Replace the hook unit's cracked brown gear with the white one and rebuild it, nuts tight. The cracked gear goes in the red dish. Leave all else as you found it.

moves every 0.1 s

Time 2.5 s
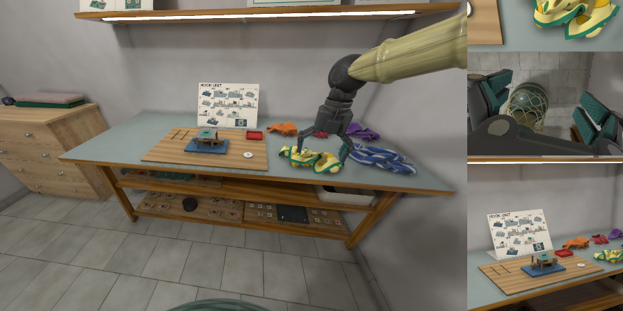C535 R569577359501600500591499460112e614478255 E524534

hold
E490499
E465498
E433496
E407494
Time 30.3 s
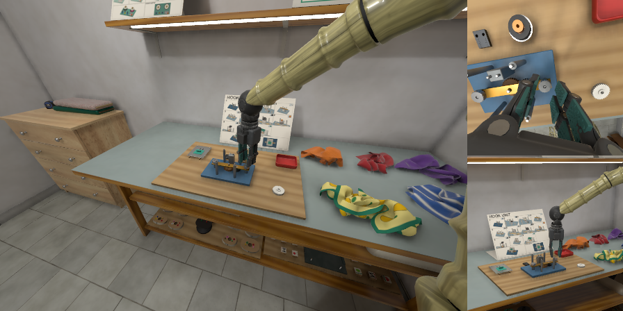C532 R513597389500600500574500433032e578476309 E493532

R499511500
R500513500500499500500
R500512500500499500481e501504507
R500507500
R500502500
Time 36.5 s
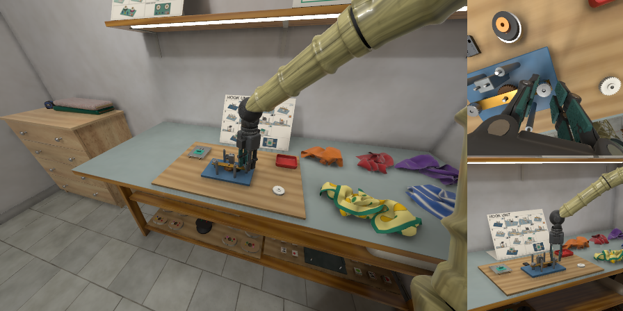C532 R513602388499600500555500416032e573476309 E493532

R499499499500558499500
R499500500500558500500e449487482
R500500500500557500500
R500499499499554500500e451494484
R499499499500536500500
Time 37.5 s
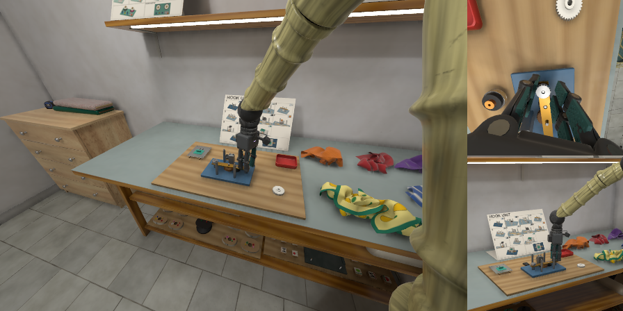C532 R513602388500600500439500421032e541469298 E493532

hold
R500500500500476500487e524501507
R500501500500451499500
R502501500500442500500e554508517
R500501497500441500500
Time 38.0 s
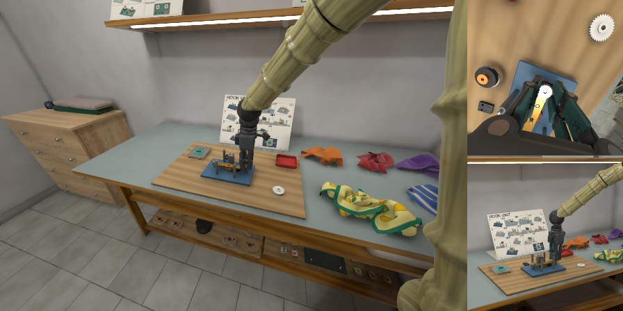C533 R513602389501600501492501400023e556470303 E493532

R500501496499441501500e557515519
R501501496499441501494e557519521
R501501496499441501500e555522521
R501501495499441500500e551525521
R501501495499441500500e548528521
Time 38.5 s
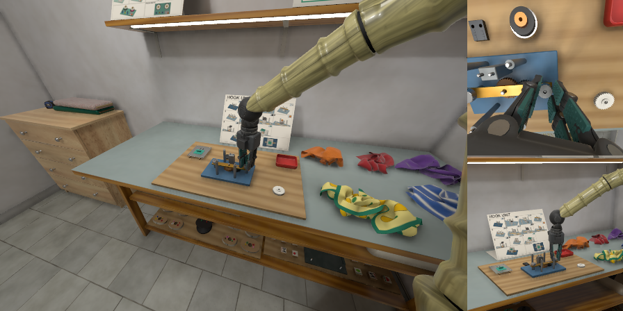C533 R513602389500600502580501440022e583480313 E493532

R501501495498441500500e544529520
R502500495498441500500e540530519
R502500495499441500500e537531518
R502501495499442500500e533531517
R502501495498443500500e529530516
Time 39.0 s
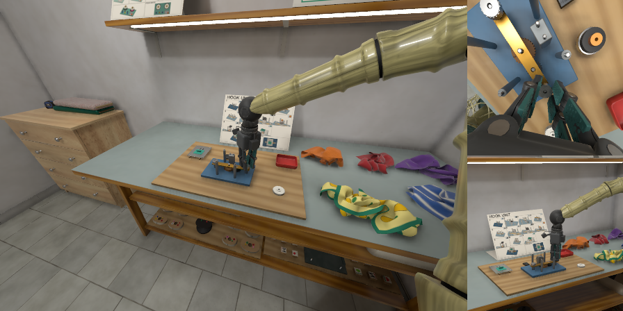C533 R513602388499600502589500545022e603496322 E493532

R502501495498443500500e526530515
R502501495499444500500e523528513
R503501495499445500500e520527512
R503501495499446499500e517525512
R502501495499446499500e514524511
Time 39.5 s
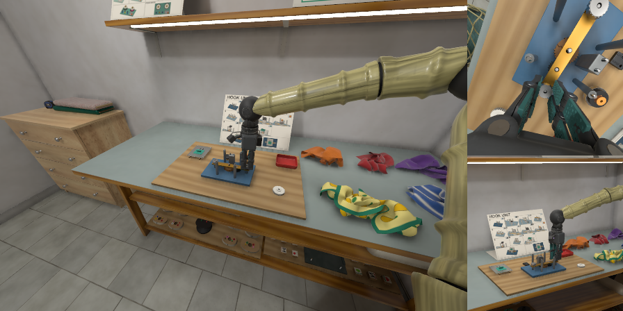C533 R513602388499600501495499600022e615510329 E493532

R502501496499446499500e513523510
R503501496499447500500e512522509
R503501496499447500500e511521508
R503501496500446499500e509520508
R503501496500446499500e508520508
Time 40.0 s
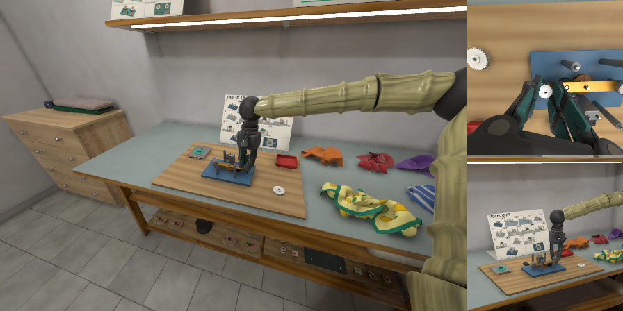C533 R513602388499600501412498548022e620521334 E493532

R503501496499447499500e507519507
R503501496499446499500e507519507
R503501496499448499500e506517506
R503501496499464499500
R503501496499487499510
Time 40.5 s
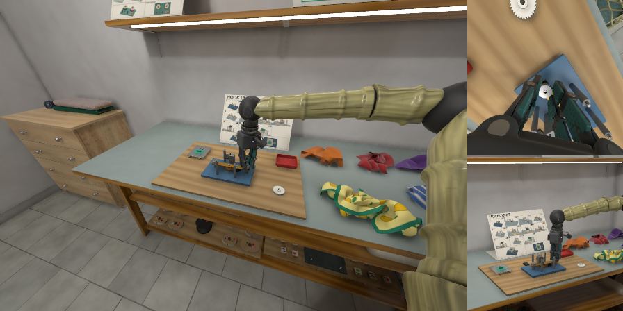C533 R513601388499600501407499464022e623530337 E493532

R503501496498514499500
R503501496498538499500e497489496
R500499498499549499500e495485495
R499500500499552499500
R500500501499554499500e492481493
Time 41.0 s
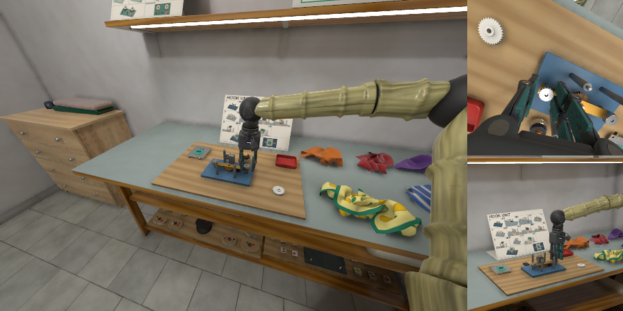C532 R514602387499600500401499515033e621524335 E493532

R501499500499553499500
R501499500500553499500e492482492
R500499499500553499500
R500499499499553499500e489479492
R500499499499553499500
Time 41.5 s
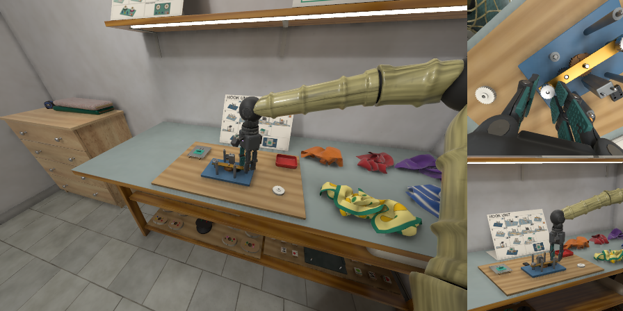C532 R513602387499600500470500595033e616513331 E493532

R501500500500553499500e487478490
R500500499500554499500
R500499499499555500500e482475488
R499499500499555500500e481475488
R499499500499555499500e478475488
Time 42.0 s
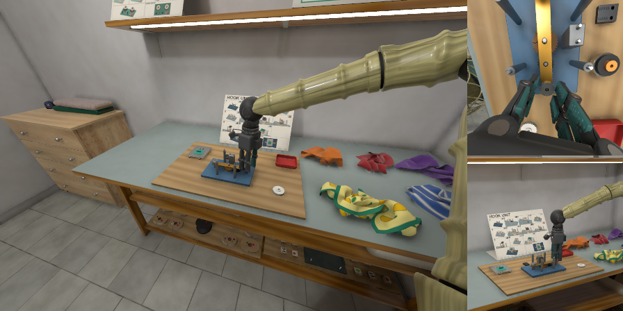C532 R514602387499600500567501574032e608500325 E493532

R499500501500556499500
R499499501500557499500e470471484
R499499500500558499500
R499500500499558499500e464473483
R499499500500558500500
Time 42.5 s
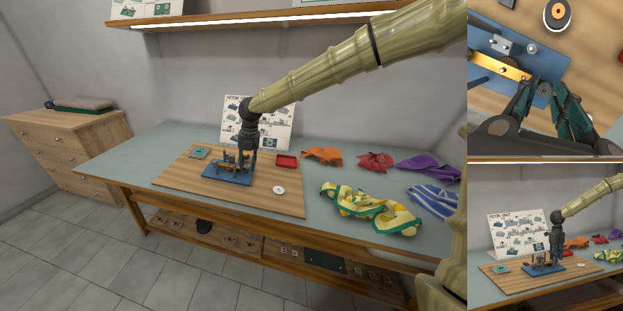C532 R513602388500600500599500486032e590485316 E493532

R499499501500559500500e459475482
R499499500500559499500
R499500501500558499500e452479483
R499500501500558500500
R499500501500558500500e449486482
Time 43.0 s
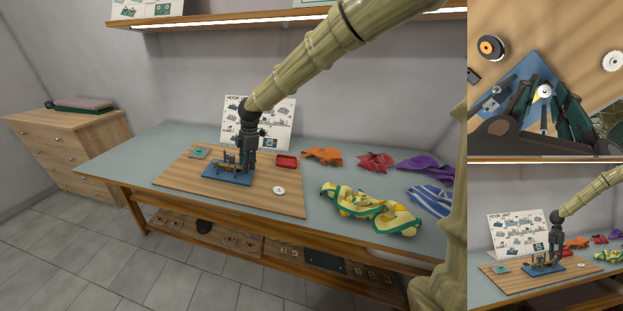C532 R513602388500600500519500402032e565473306 E493532

R499500500500558499500
R499499500500558499500e446492483
R499499500501544500500
R500500501501520500500
R500500500500505500500
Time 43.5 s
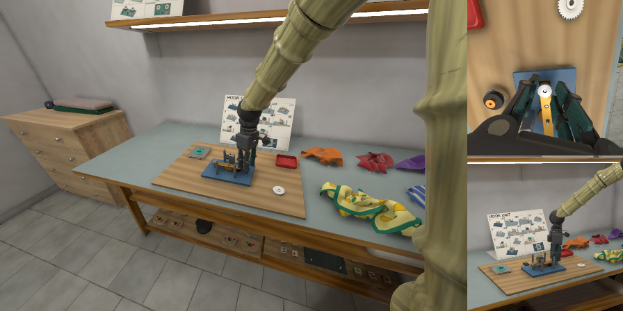C532 R513602389501600501438501421032e542469299 E493532

R500500500
hold
R500500499500486500487
R500500499500462500500e536503511
R501500499500446500500
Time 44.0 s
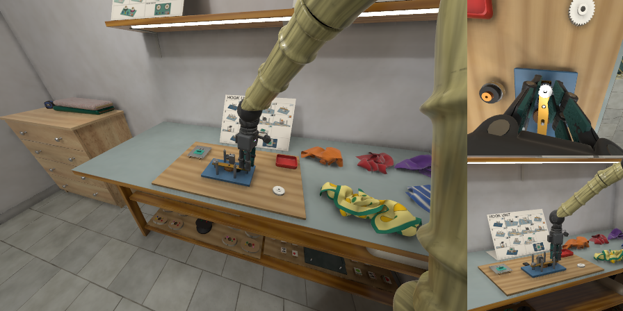C532 R513602388501600501461501408023e549470301 E493532

R501500498499442500494e556511518
R501500498499441500500
R501500498499441501500e556518520
R501500498499442501500
R501500498499442501500e552524521
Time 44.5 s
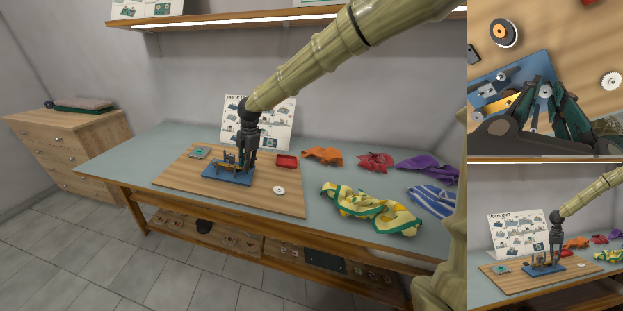C533 R513602388500600501565500424023e577477310 E493532

R501500497499442501500
R502500497499441501500e546529520
R502500497499441501500
R502500497499442501500e538532518
R502500497499442500500
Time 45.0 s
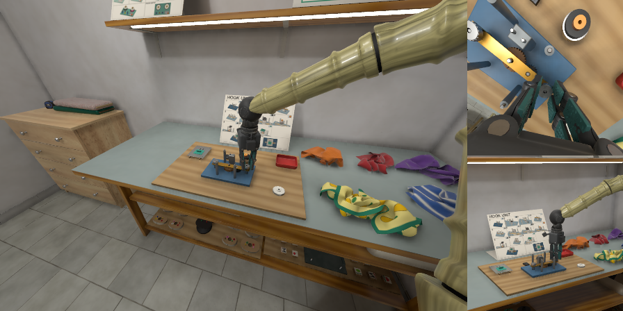C533 R513602388500600501599500514023e599492320 E493532

R502500496500443500500e531531516
R502500496500444500500e528531515
R502500496499444500500e523529514
R502500496499444500500e519527513
R502500496499446500500e517525511
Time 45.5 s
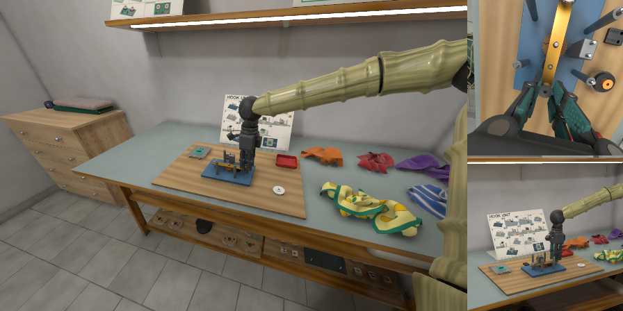C533 R513602388499600501524499597023e613507328 E493532

R502500496499446500500e515524511
R502501496499446500500e513523510
R502501496499447499500e512522509
R502501496500447499500e511521508
R502501496499446500500e510520508
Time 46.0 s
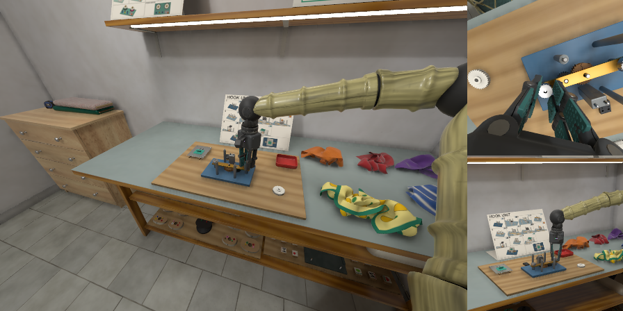C533 R513601388499600501431498572023e619519333 E493532

R503501496499447500500e509520508
R503501496499447499500e508519507
R503501496499446499500e506518507
R503501496499446499500e506517506
R503501496499455499500e505514505
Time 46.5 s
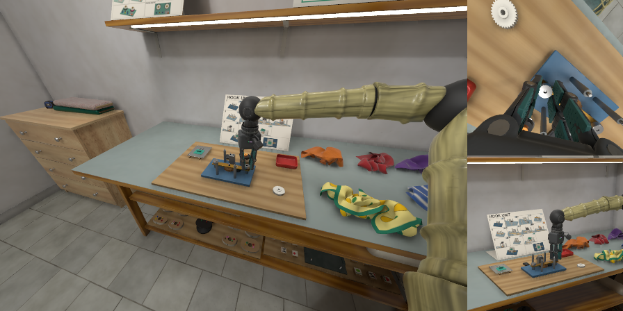C533 R513601388499600501401499489023e623529337 E493532

R503501496499476499500
R503501496499501499510
R503501496498527499509
R503501497498545499500e496487495
R500499499499551499500
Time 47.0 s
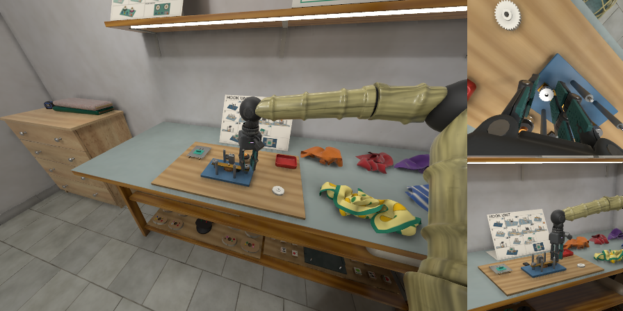C532 R514602387499600500400499495033e623528337 E493532

R500499500499553499500e493483494
R501499500499554499500
R501500500499553499500e491481493
R500500500499554499500
R500499499499554499500e490480492
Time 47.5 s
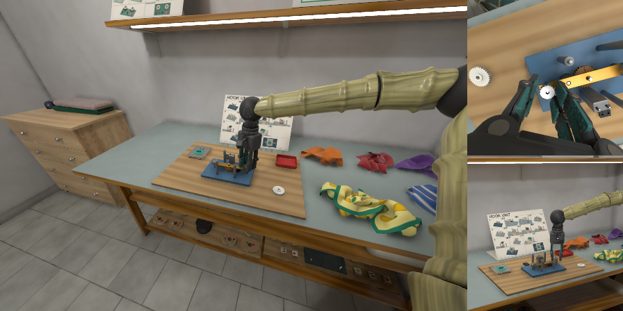C532 R514602387499600500442500582032e619517333 E493532

R500499499500553499500
R500500499499553499500e488479491
R500499499499554499500
R500499500499555499500e484476489
R500499499500556499500
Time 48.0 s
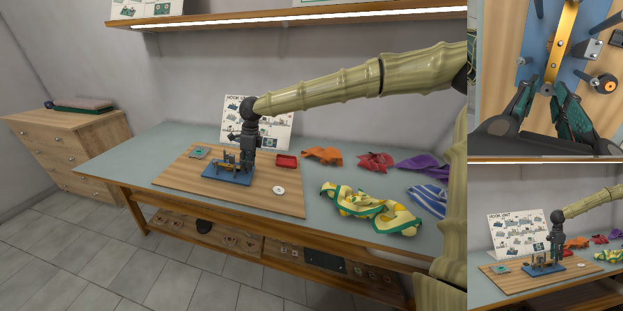C532 R514602387499600500540501592032e612505327 E493532

R499500500500555499500e480474488
R499499500500556499500
R499500501499557500500e474473486
R499499500500557500500e472474485
R499499500500558499500
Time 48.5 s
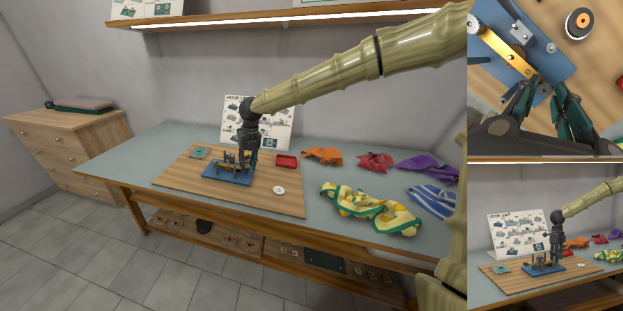C532 R514602388499600500598501518032e598491320 E493532

R499499500500558499500e463472483
R499499501500558500500
R500500501500558500500
R499500500500558499500e453478482
R498499500500558499500
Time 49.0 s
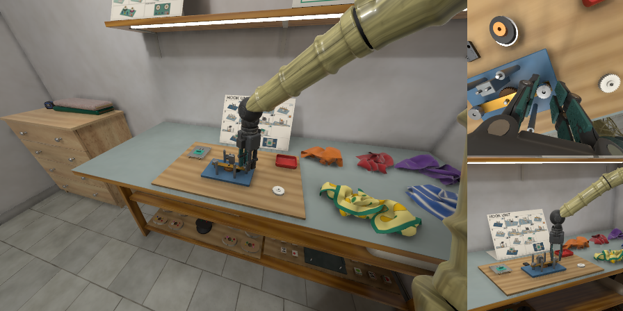C532 R513602388500600500551500414032e575476310 E493532

R499500501500558500500
R499499501500558500500e449486482
R499500500500558500500
R499500501500554500500e451493485
R499500500500534500500
